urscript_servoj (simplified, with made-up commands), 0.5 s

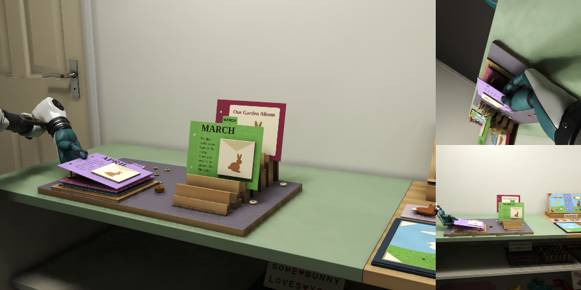R joints 22 -2 51 -44 -104 -63, 344 -367 75, -47 -88 -3, -9 8 -99, 0, tips 18 39 124, 24 51 125, 8 50 124, -10 43 56, -21 38 54. Torso joints 432. Base. Camera -805 -976 400, 95 20 -23, 20 -98 -1
servoj([0.3886, -0.0341, 0.8925, -0.7664, -1.8193, -1.0949])
rq_move(255)
set_thumb([0.018, 0.039, 0.124])
set_index([0.024, 0.051, 0.125])
set_middle([0.008, 0.050, 0.124])
set_ring([-0.010, 0.043, 0.056])
set_little([-0.021, 0.038, 0.054])
set_torso([0.432])
set_base([0.000, 0.000, 0.0000])

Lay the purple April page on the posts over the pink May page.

servoj([0.3966, -0.0307, 0.8663, -0.7443, -1.8092, -1.0825])
rq_move(254)
set_thumb([0.019, 0.060, 0.116])
set_index([0.020, 0.039, 0.120])
set_middle([0.005, 0.041, 0.118])
set_little([-0.021, 0.038, 0.055])
set_base([0.000, 0.000, 0.0001])
